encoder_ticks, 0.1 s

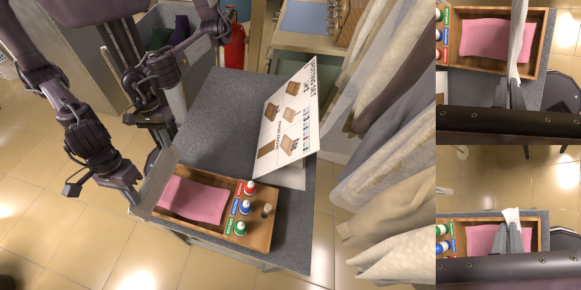R joints 0 6 -19 101 6 -80 57, 504 -136 187, 35 0 -94, -64 -73 -24, 4. L joints 10 18 -52 108 -44 -87 55, 364 -3 187, 34 0 -94, -64 -73 -24, 4. Torso joints 945. Base. Camera 776 17 701, -53 20 -83, 44 90 -6
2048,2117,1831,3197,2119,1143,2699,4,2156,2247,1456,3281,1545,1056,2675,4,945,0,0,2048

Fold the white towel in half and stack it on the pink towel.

2047,2116,1830,3198,2129,1143,2709,0,2157,2246,1464,3279,1533,1059,2660,0,945,0,0,2048
